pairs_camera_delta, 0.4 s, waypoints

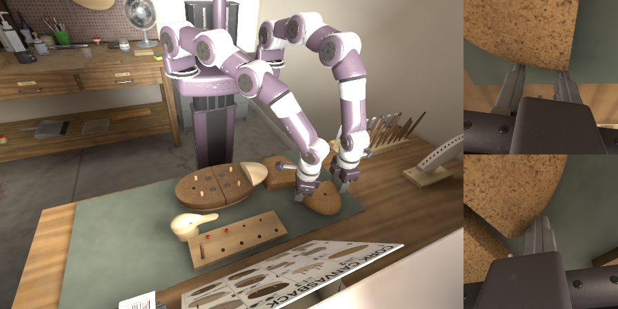R 239 154 761, 1 73 69, -18 68 -71, 0. L 408 118 810, 12 73 67, -15 -66 74, 36. Base. Camera 644, 4 -76 -65

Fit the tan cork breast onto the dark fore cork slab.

R: position x=+8 y=-4 z=+0 rotation rx=+0.2 ry=+1.0 rz=-1.3 | L: position x=-6 y=+0 z=-2 rotation rx=-0.6 ry=-1.0 rz=+0.5 grip=-1 | base forward=+0 left=-7 turn_left=+0.0
